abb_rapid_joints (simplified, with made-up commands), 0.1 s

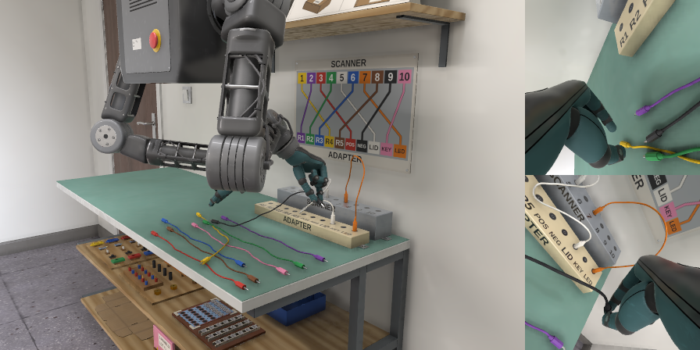R joints -26 20 -39 132 -44 -86 31, 290 -175 156, 0 -45 -89, 100 1 -1, 0, tips 15 38 124, 16 59 127, 7 44 64, -10 42 57. L joints -24 13 -41 110 -56 -103 53, 220 214 72, -31 57 -76, -89 -46 1, 12, tips 15 -28 124, 15 -66 126, 6 -43 74, -10 -40 66. Torso joints 527. Base. Camera -510 -971 444, 60 77 -20, 79 -61 0
T_ROB_R: MoveAbsJ [-25.6,19.6,-38.7,131.6,-43.8,-85.5,30.6], v10, fine, tool0;
T_ROB_R: g_MoveTo 0.0;
T_ROB_R: Set_thumb [14.9,37.8,124.4];
T_ROB_R: Set_index [15.6,59.0,126.8];
T_ROB_R: Set_middle [6.8,44.1,64.1];
T_ROB_R: Set_ring [-10.0,41.7,56.7];
T_ROB_L: MoveAbsJ [-24.1,13.0,-41.0,110.5,-55.7,-103.1,53.0], v10, fine, tool0;
T_ROB_L: g_MoveTo 11.9;
T_ROB_L: Set_thumb [15.0,-27.7,124.3];
T_ROB_L: Set_index [15.0,-65.8,125.7];
T_ROB_L: Set_middle [6.4,-43.3,74.5];
T_ROB_L: Set_ring [-9.9,-40.3,65.9];
Set_torso [526.6];
Set_base [0.0,0.0,0.0];

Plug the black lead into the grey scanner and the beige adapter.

T_ROB_R: MoveAbsJ [-26.7,21.4,-36.2,133.0,-40.6,-83.6,31.2], v100, fine, tool0;
T_ROB_R: Set_thumb [15.9,48.8,120.4];
T_ROB_R: Set_index [17.6,45.9,121.7];
T_ROB_R: Set_middle [6.8,44.8,63.3];
T_ROB_R: Set_ring [-9.9,41.8,56.5];
T_ROB_L: MoveAbsJ [-24.8,13.2,-42.0,110.7,-57.1,-101.0,51.7], v40, fine, tool0;
T_ROB_L: g_MoveTo 11.3;
T_ROB_L: Set_thumb [15.2,-28.0,125.0];
T_ROB_L: Set_index [14.8,-65.7,125.6];
T_ROB_L: Set_middle [6.3,-43.2,74.7];
T_ROB_L: Set_ring [-9.9,-40.5,65.4];
Set_base [-0.1,0.1,0.0];
